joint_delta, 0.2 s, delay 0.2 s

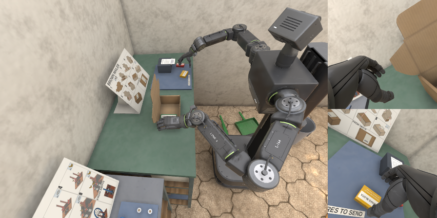R joints 82 86 -84 114 62 -60 57, 496 -408 110, 4 10 -99, 94 -33 0, 70, tips 13 -2 105, 17 81 105, 4 80 105, -10 81 102, -23 82 89. L joints 73 61 -73 118 29 -57 78, 592 203 168, 45 -20 -87, -89 -9 -44, 44, tips 12 -11 105, 18 -68 106, 4 -68 106, -10 -68 103, -23 -70 91. Torso joints 658. Base. Camera 486 679 844, 14 -65 -75, -99 -9 -10

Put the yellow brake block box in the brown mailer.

R499503501500493494511499t500499500i500501500m500500500r500501500l500500500 L500500500500500500500501t500500500i500500500m500500500r500500500l500500500 B500500500
